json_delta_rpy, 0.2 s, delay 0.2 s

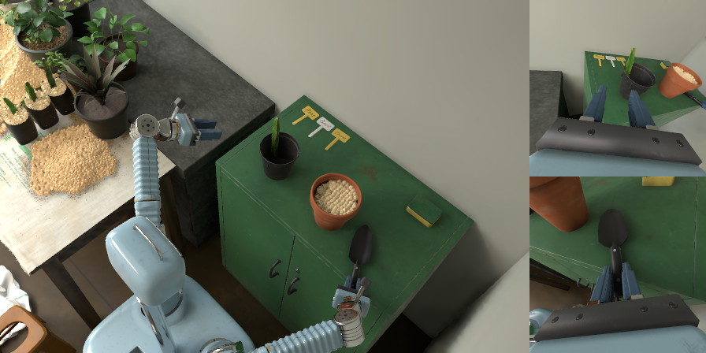R 440 -337 921, 72 38 -59, 46 -89 0, 20. L 445 264 1085, 84 -39 -38, -37 -92 13, 40. Camera -187 -512 2332, 42 37 -83, 71 -71 4

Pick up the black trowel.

{"right": {"position": {"x": 0.0, "y": 0.1, "z": 0.0}, "grip": 0.46}, "left": {"position": {"x": 0.0, "y": 0.1, "z": 0.0}}}
